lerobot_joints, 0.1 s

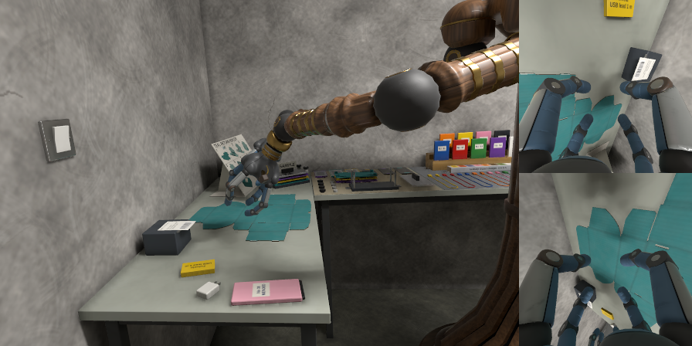R joints 65 71 -92 93 61 -52 -101, 849 -400 936, 59 16 -79, -59 76 -28, 79, tips 0 -50 179, 50 0 179, 0 49 179, -49 0 179. L joints 17 76 -95 83 43 -64 -53, 872 -74 934, 59 -12 -80, 56 78 29, 80, tips 0 50 179, 50 0 179, 0 -50 179, -50 0 179. Torso joints 356. Base. Camera 755 920 1236, 5 -98 -21, -100 -3 -8
{"right_j1.pos": 64.5, "right_j2.pos": 71.2, "right_j3.pos": -92.2, "right_j4.pos": 92.6, "right_j5.pos": 60.7, "right_j6.pos": -52.4, "right_j7.pos": -100.9, "right_grip.pos": 41, "right_thumb_x.pos": 0.0, "right_thumb_y.pos": -49.8, "right_thumb_z.pos": 178.6, "right_index_x.pos": 49.8, "right_index_y.pos": 0.1, "right_index_z.pos": 178.6, "right_middle_x.pos": -0.3, "right_middle_y.pos": 48.9, "right_middle_z.pos": 178.8, "right_ring_x.pos": -49.3, "right_ring_y.pos": 0.0, "right_ring_z.pos": 178.6, "left_j1.pos": 16.7, "left_j2.pos": 76.0, "left_j3.pos": -95.2, "left_j4.pos": 82.5, "left_j5.pos": 43.2, "left_j6.pos": -64.2, "left_j7.pos": -53.4, "left_grip.pos": 41, "left_thumb_x.pos": 0.0, "left_thumb_y.pos": 49.5, "left_thumb_z.pos": 179.2, "left_index_x.pos": 49.8, "left_index_y.pos": 0.0, "left_index_z.pos": 179.1, "left_middle_x.pos": 0.0, "left_middle_y.pos": -49.6, "left_middle_z.pos": 178.7, "left_ring_x.pos": -49.6, "left_ring_y.pos": 0.0, "left_ring_z.pos": 178.7, "t1.pos": 355.8, "forward.pos": 0.0, "left.pos": 0.0, "turn_left.pos": 0.0}

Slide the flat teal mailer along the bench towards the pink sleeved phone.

{"right_j1.pos": 64.1, "right_j2.pos": 71.2, "right_j3.pos": -92.2, "right_j4.pos": 92.2, "right_j5.pos": 60.6, "right_j6.pos": -52.4, "right_j7.pos": -100.8, "right_grip.pos": 41, "right_thumb_x.pos": 0.0, "right_thumb_y.pos": -50.1, "right_thumb_z.pos": 178.9, "right_index_x.pos": 49.3, "right_index_y.pos": 0.1, "right_index_z.pos": 178.6, "right_middle_x.pos": -0.3, "right_middle_y.pos": 49.3, "right_middle_z.pos": 178.9, "right_ring_x.pos": -49.6, "right_ring_y.pos": 0.0, "right_ring_z.pos": 178.7, "left_j1.pos": 16.7, "left_j2.pos": 75.9, "left_j3.pos": -95.2, "left_j4.pos": 82.0, "left_j5.pos": 43.3, "left_j6.pos": -63.8, "left_j7.pos": -53.7, "left_grip.pos": 41, "left_thumb_x.pos": 0.0, "left_thumb_y.pos": 49.5, "left_thumb_z.pos": 179.1, "left_index_x.pos": 49.9, "left_index_y.pos": 0.0, "left_index_z.pos": 179.0, "left_middle_x.pos": 0.0, "left_middle_y.pos": -49.7, "left_middle_z.pos": 178.7, "left_ring_x.pos": -49.7, "left_ring_y.pos": 0.0, "left_ring_z.pos": 178.7, "t1.pos": 355.9, "forward.pos": -29.5, "left.pos": -0.2, "turn_left.pos": -4.0}
